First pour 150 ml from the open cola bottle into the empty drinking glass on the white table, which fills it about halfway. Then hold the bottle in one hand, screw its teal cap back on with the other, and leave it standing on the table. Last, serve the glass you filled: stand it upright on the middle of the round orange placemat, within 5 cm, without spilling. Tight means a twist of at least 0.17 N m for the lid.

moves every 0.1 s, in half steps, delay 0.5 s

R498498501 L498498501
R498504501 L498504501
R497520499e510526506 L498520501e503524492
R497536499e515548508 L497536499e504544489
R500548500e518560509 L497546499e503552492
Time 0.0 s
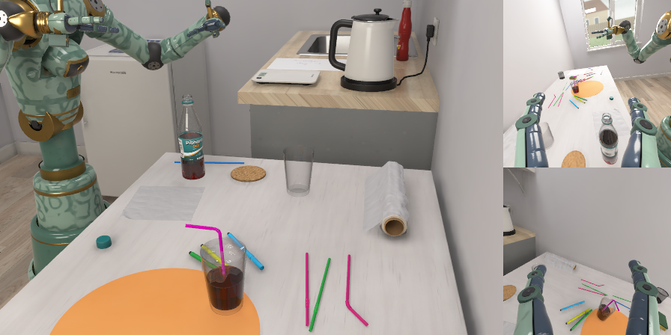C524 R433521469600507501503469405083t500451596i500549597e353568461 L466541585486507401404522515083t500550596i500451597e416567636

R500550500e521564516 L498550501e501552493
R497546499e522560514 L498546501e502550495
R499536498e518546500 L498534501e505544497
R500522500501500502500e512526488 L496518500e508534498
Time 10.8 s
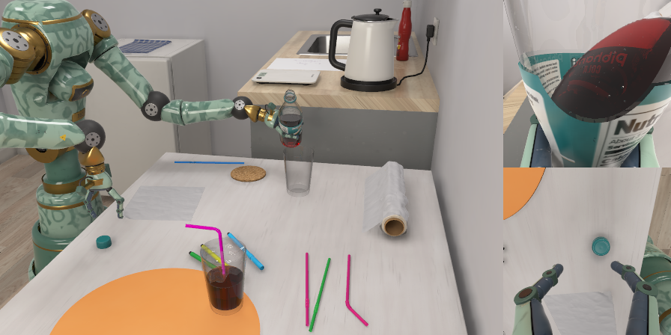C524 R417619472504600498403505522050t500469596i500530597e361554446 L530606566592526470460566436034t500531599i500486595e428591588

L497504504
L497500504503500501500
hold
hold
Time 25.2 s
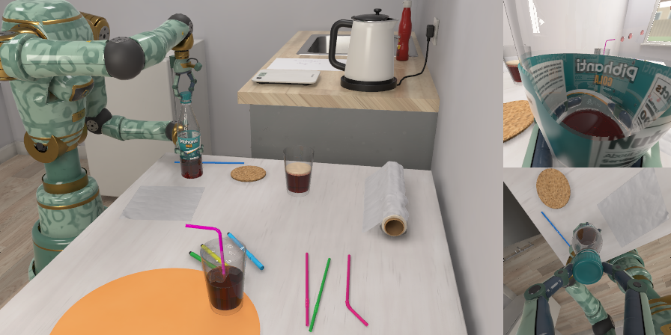C524 R452579560500600500435500424024t500483596i500518596e429542501 L455618554540503408408500460025t500525595i500489595e376609604

R496498500500612500500
R497500499502612499500
R497500499502612499500
R496500500500612500500
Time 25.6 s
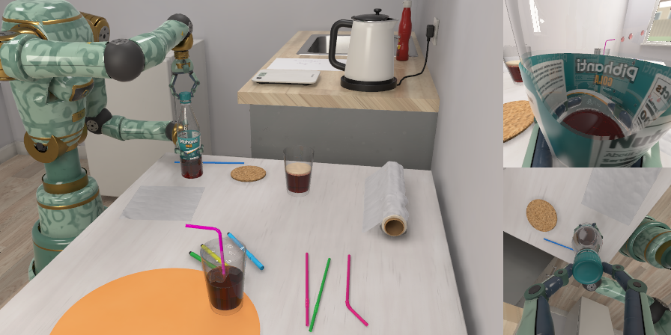C524 R452579559500600500401500485024t500483596i500518596e429543501 L455618554540503408408500460025t500525595i500489595e376609604

R496500500500614500500
R496498500500614500500 L500498500
R497498499500612500500
R498500501500612500500
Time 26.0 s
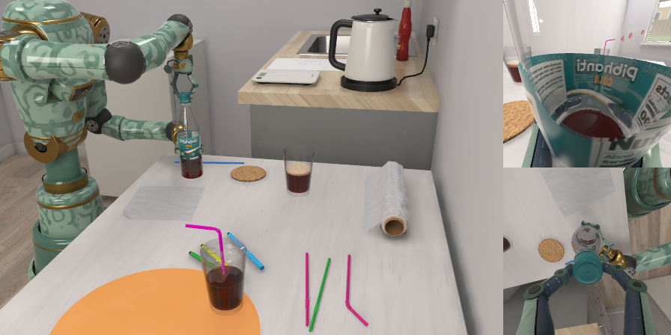C524 R452579559501600500421500562024t500483596i500518596e429545501 L455618554540503408408500460025t500525595i500489595e376609604

R496502502502612499500
R496502502502596499500 L497498499
R497500499500568500500
R497500499500546500500
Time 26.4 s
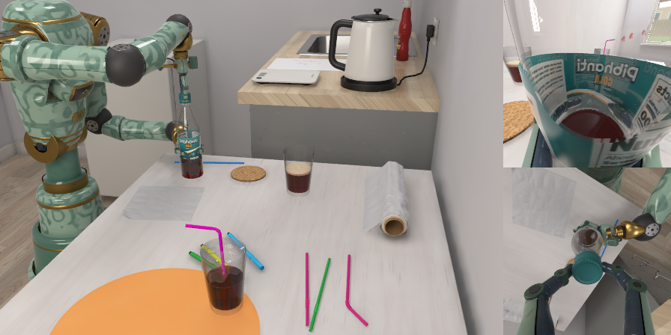C524 R451579560500600500492500600024t500483596i500518596e429546502 L455618554540503408408500460025t500525595i500489595e376609604

R497500499500538500500
R497500499500536500500
R497500499500536500500
R497500499500554500500
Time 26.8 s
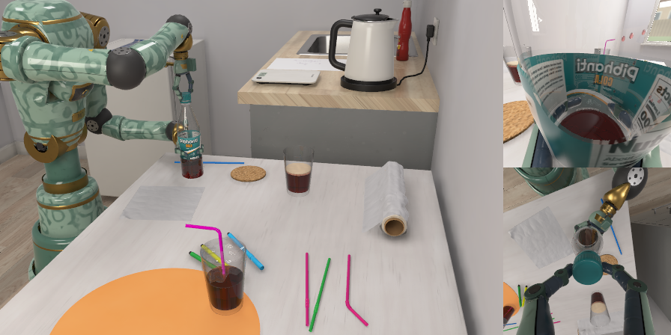C524 R451579560500600500556500583024t500483595i500518596e429548502 L455618554540503408408500460025t500525594i500489595e376609604

R497500499500582500500
R498500501500586500500
R498500501500564500500
R497500499500542500500
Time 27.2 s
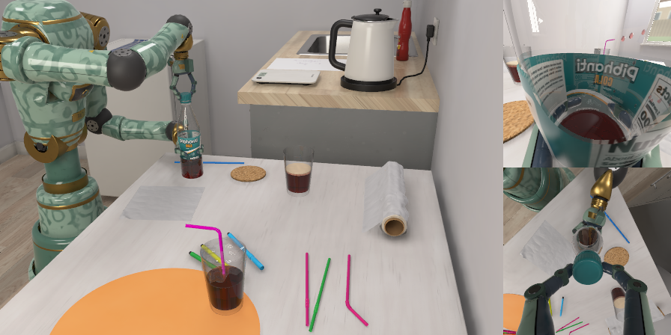C524 R451579560500600500576500564024t500483595i500518596e429549502 L455618554540503408408500460025t500525594i500489595e376609604

R497498499500534500500
R499498498500534500500
R499500498500534500500
R497500499502540499500
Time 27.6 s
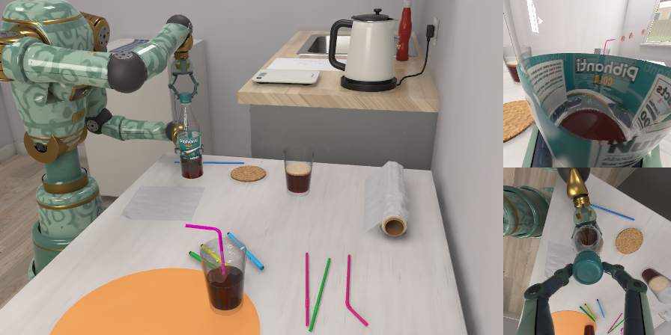C524 R452579560500600500599500516024t500483595i500518596e429550503 L455618554540503408408500460025t500525594i500489595e376609604

R497498499502556499500
R497500499500556500500
R497500499500538500500
R497500499500522500500
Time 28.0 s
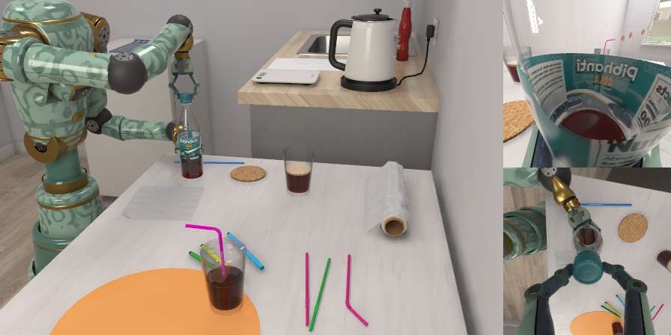C524 R452579560500600500600500491024t500483595i500518596e429551503 L455618554540503408408500460025t500525594i500489595e376609604

R497500499500518500500
R497498499500518500500
R497500499500518500500
R497500499500516500500
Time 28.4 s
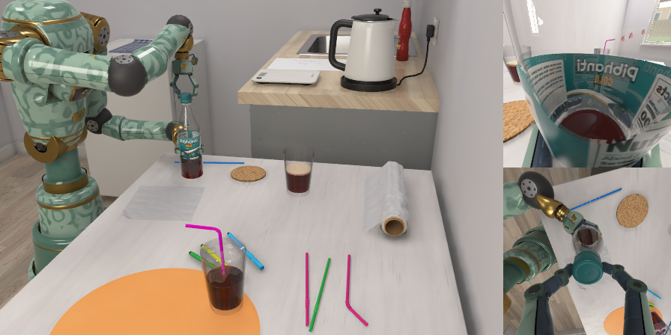C524 R452579560500600500591500458024t500483595i500518596e429552503 L455618554540503408408500460025t500525594i500489595e376609604

R497498499500512500500
R497498499500510500500
R497500499500510500500
R497498499500510500500
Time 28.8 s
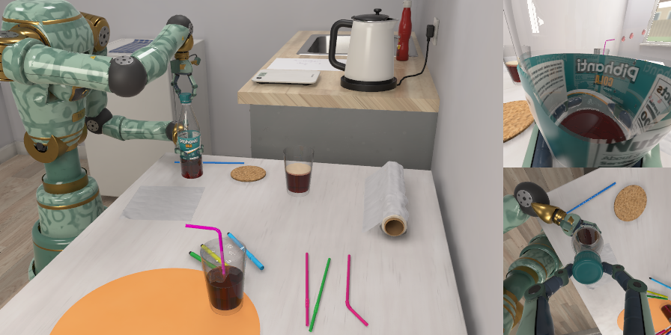C524 R452579560500600500585500447024t500483595i500518596e429552504 L455618554539503408408500461025t500525594i500489595e376609604

R497498499500510500500
hold
R497498499502504499500
hold
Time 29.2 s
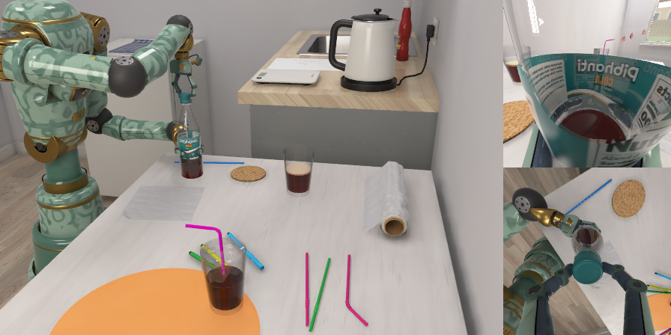C524 R452579560500600500581500441024t500483595i500518596e429553504 L455618554539503408408500461025t500525594i500490595e376609604

hold
Rt500516494i500476490 L497500499t500486498i500525488
R499496498t500499500i500499500e502488499 Lt500499500i500501500
Rt500498500i500502500e502488499 Lt500502500i500499500
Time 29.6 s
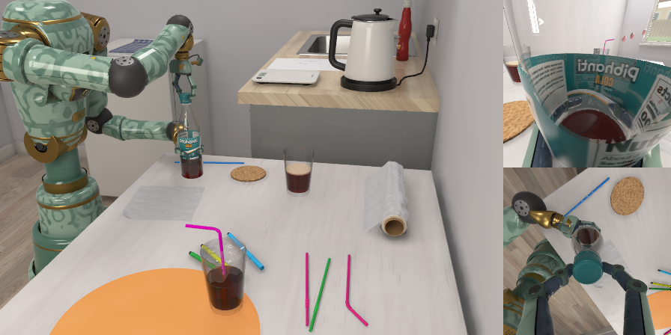C524 R452579560500600500578500438024t500483596i500518596e429553504 L455618554539503408408500461025t500525594i500490595e376609604

R497498499t500496500i500503500 Lt500502500i500498499
Rt500490500i500509500 Lt500508501i500487500
Rt500478500i500524499 Lt500519501i500471500
Rt500474500i500529499 Lt500521500i500460496
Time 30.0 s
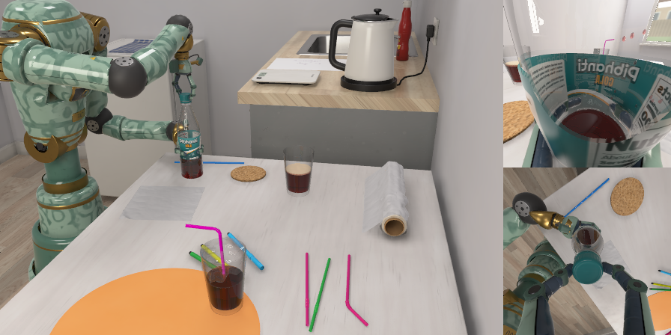C524 R452579560501600500578500438026t500482596i500519596e429552503 L455618554539503408408500461029t500527595i500488596e376609604

R497494499t500481500i500520499e502486499 L499498498t500513499i500474498
R497488499e503476496 Lt500505499i500491499
R499480498i500501500e503472496 Lt500500501i500502501
R499468498499502498500e503462496 Lt500498501
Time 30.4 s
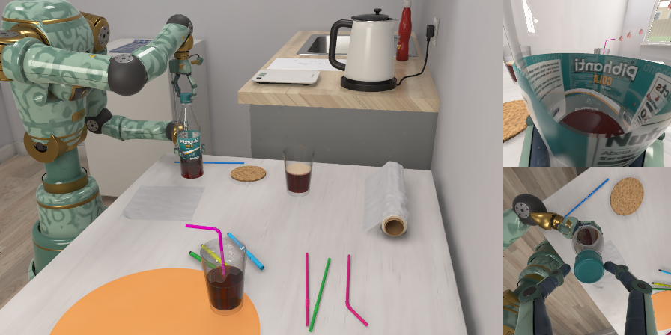C524 R452579560501600500578500437049t500470596i500530597e429552503 L455618554540504408408500460054t500538596i500473597e376609604

R501456497e502454499 Lt500497502
R507450492500504496500e498442492 Lt500497501
R517446485501508493500e497434488
R528446480503514488500e493446486
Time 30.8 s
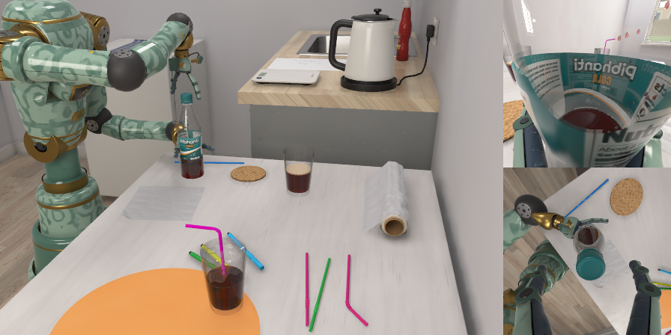C524 R452577560500600500578500437083t500451596i500549596e429548503 L455618554540504408408500460083t500552595i500449596e376609604

R539448474504518485500
R547452468504520480500 L498498501
R550456466505522478500 L495500504
R553462463506524477500 L491498518
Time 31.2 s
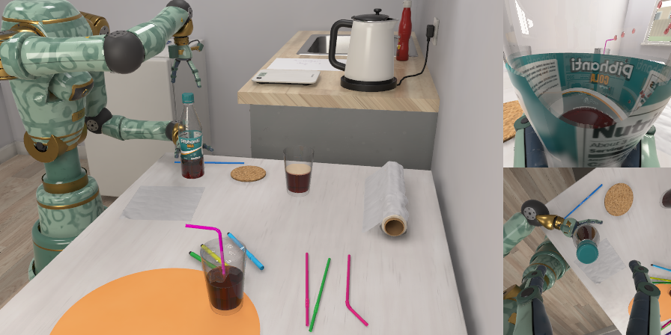C524 R454567559504600500575497434083t500451596i500549596e429536501 L455618554540504408408500460083t500549597i500451596e376609604

R555466462509524478500 L485496529
R558474463511524477500 L479496544t500501500
R559482462510524475500 L476492556502502499500
R560492459512526474500 L483484560507502501500
